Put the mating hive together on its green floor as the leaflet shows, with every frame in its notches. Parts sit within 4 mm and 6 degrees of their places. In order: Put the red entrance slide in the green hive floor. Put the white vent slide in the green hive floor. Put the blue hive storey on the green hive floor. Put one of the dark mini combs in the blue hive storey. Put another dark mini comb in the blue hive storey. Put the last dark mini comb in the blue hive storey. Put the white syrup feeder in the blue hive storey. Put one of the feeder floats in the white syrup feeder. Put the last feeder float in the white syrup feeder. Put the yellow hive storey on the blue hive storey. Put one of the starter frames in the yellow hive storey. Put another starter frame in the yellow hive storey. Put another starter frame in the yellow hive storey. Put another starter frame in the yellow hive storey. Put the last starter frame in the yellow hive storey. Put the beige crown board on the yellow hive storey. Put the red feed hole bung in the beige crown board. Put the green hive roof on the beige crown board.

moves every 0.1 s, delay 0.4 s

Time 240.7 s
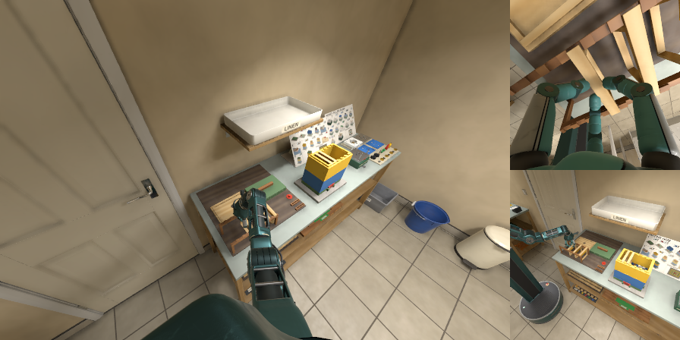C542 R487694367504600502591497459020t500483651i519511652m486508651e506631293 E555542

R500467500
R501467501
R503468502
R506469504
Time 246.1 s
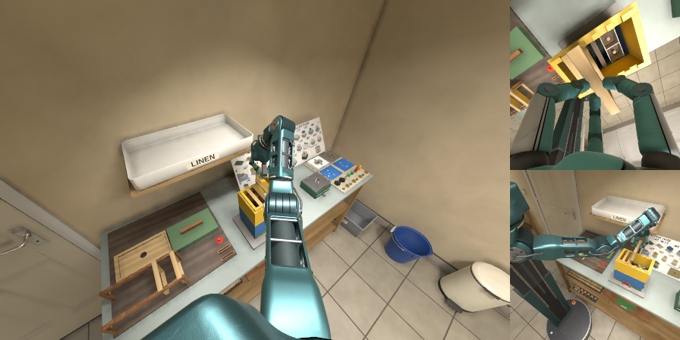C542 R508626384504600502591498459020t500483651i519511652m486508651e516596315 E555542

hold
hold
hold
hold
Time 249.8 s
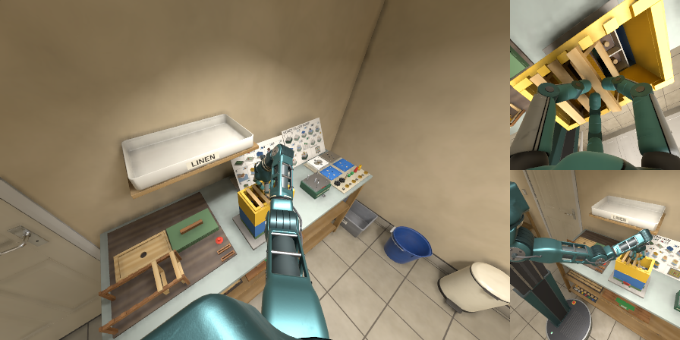C542 R512653385506600505591497458016t500485650i517510652m488507650e518609310 E555542

R501499500496502506500
R501499500497502506500
R501499500497502506500
R501499501497502506500
R501499501497502505500
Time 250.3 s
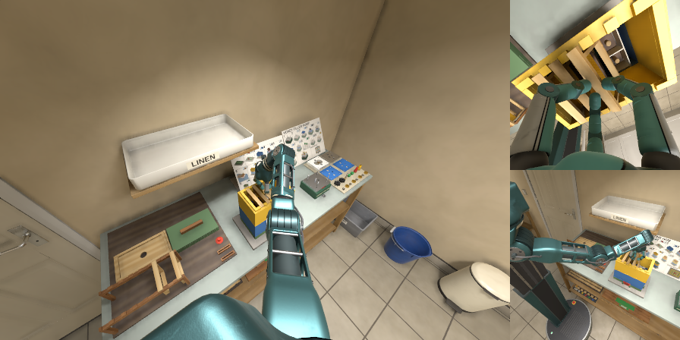C542 R512653385503600503590499457016t500485650i517510652m488507650e519607311 E555542

R501499500497502505500
hold
R500500500500501501500
hold
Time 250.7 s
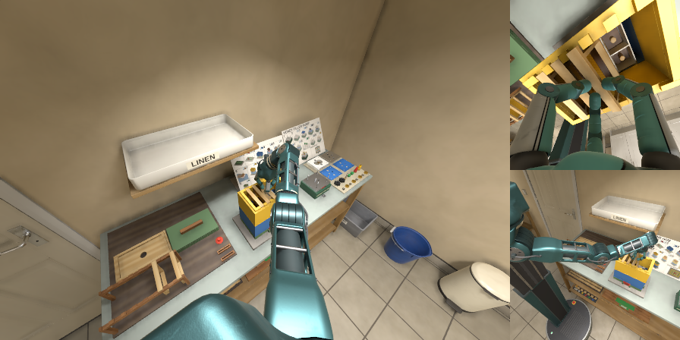C542 R512652385494600498589505454016t500485650i517510652m488507650e522603313 E555542

R500500499
hold
hold
R501500501499499501500
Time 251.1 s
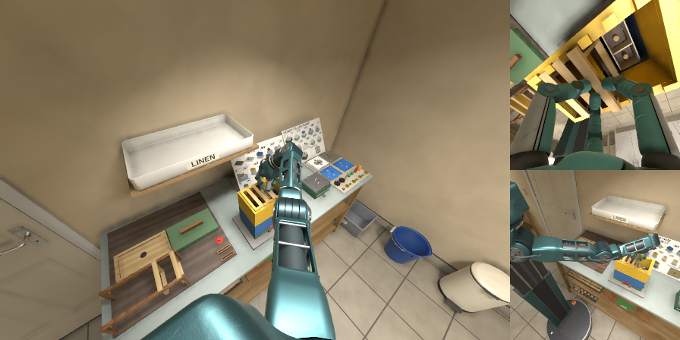C542 R512652385489599496587507452016t500485650i517510652m488507650e523600314 E555542

hold
R501500501499500501500
R500502500
R500502500
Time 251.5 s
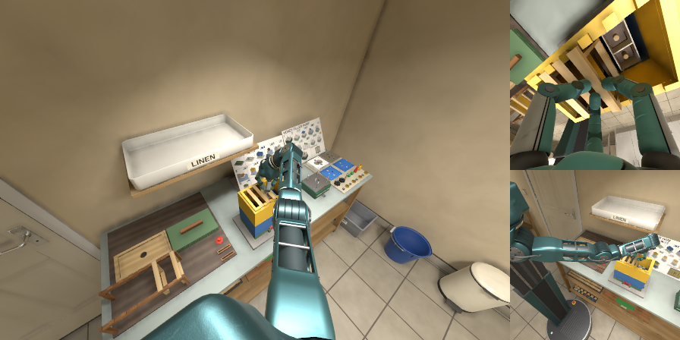C542 R512652385489599496587507452016t500485650i517510652m488507650e523601313 E555542

R500503500
R500504500
R500503500
R500502500
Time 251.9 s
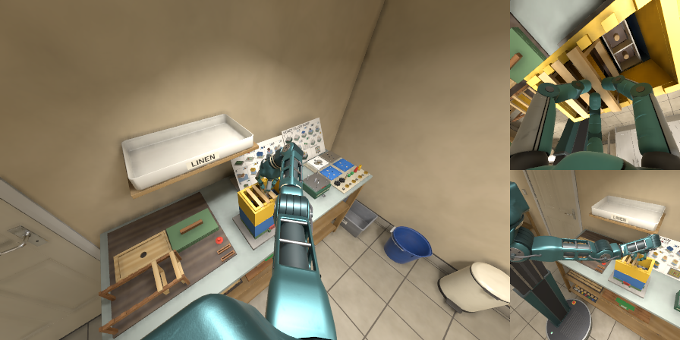C542 R512653385488599494587508452016t500485650i517510652m488507650e524597315 E555542

hold
hold
hold
Rt500499500i494496497m501500499
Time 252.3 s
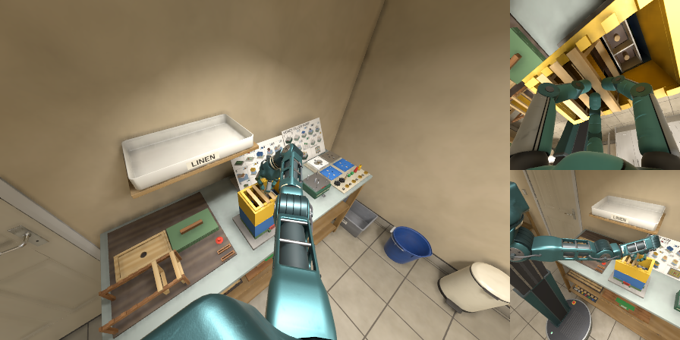C542 R512654385488599494587508452016t500485650i517510651m488507650e524597315 E555542

Rt500493502i501500500m494503501
Rt500489503i505503501m490506503
Rt500489502i506504501m489506502
Rt500491502i506503501
Rt500497500i503502500m497502500
Ri501500500
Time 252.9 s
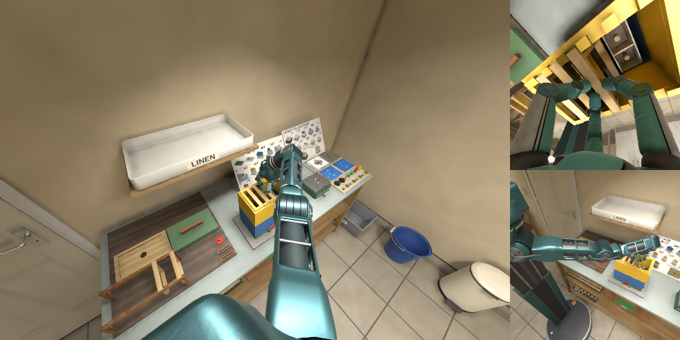C542 R512654385488599494587508452018t500483650i517510651m487508650e524597315 E555542

Rt500502499
Rt500501500
hold
hold
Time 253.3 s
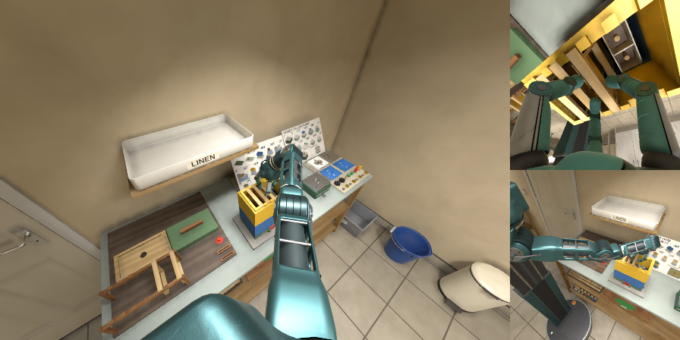C542 R512654385488599494587508452038t500472653i523514652m477513652e524597315 E555542

hold
hold
hold
hold
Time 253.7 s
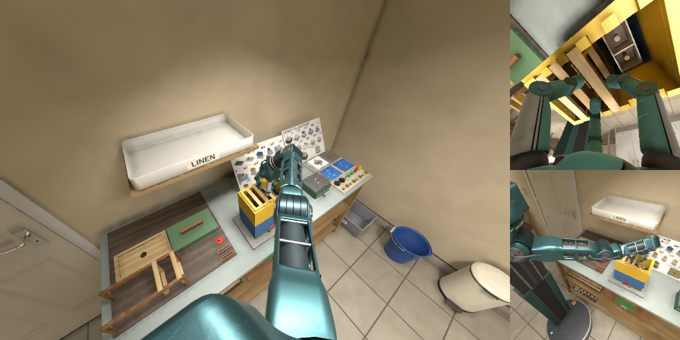C542 R512654385488599494587508452037t500473652i523514652m477513652e524597315 E555542

R500499500
R501495500
R501490500
R499487499
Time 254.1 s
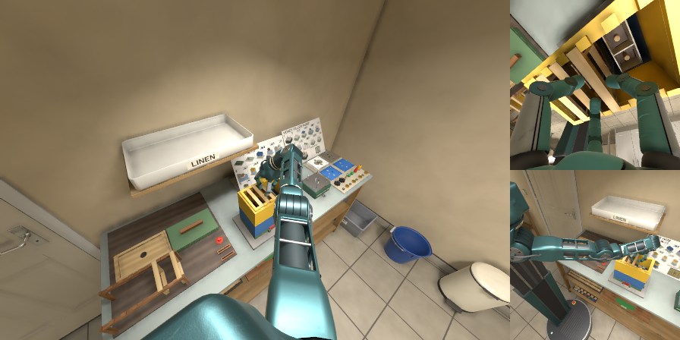C542 R512654385488599494587508452037t500473653i523514652m477513652e524597315 E555542

R496486497500499500500
R491487493501499499500
R488489491501499498500
R487491490501499498500
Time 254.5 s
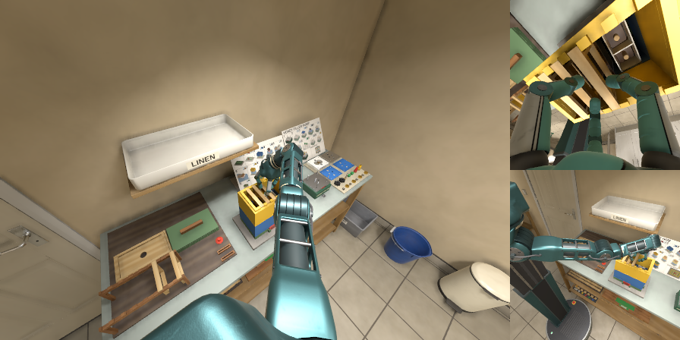C542 R512652385488599494587508452037t500473653i523514652m477513652e524597315 E555542

R489492492501499498500
R494496495
hold
hold
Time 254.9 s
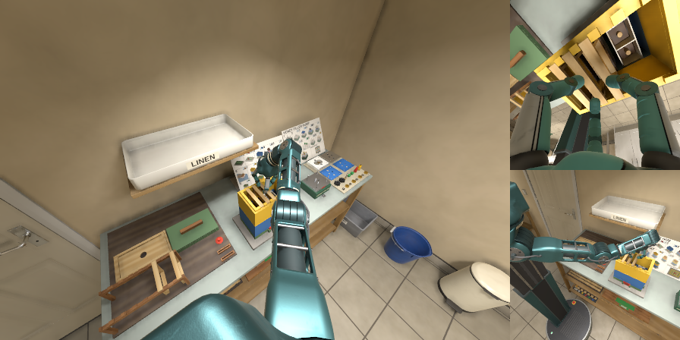C542 R509647383490599496588507453037t500473653i523514652m477513652e522603313 E555542

R500500500
B495500500
B487500500
B477500500
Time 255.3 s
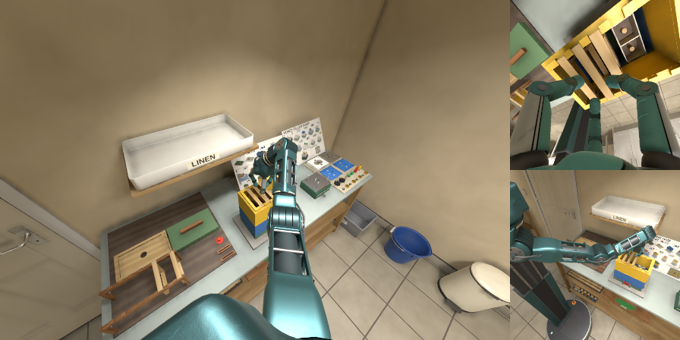C542 R507645381492600497589506454037t500473653i523514652m477513652e520606311 E555542

B467500500
B458500501
B451500501
B445500501
